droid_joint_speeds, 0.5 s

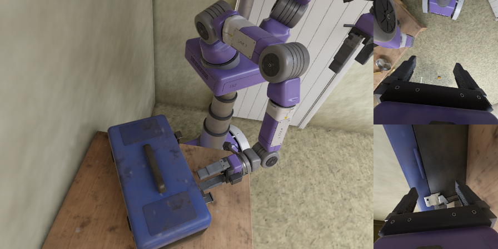R joints -7 76 -26 92 -81 76 75, 436 -409 106, -8 -98 -19, 1 19 -98, 94. L joints -46 31 -18 77 -8 84 32, 429 -18 445, 0 0 -100, 0 100 0, 94. Torso joints 379. Camera 680 -651 775, -54 34 -77, 45 89 8

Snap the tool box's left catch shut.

[0.04, -0.12, 0.09, -0.26, 0.04, 0.00, -0.34, 0.09, 0.00, 0.00, 0.00, 0.00, 0.00, -0.01, 0.00, 0.00, 0.002]
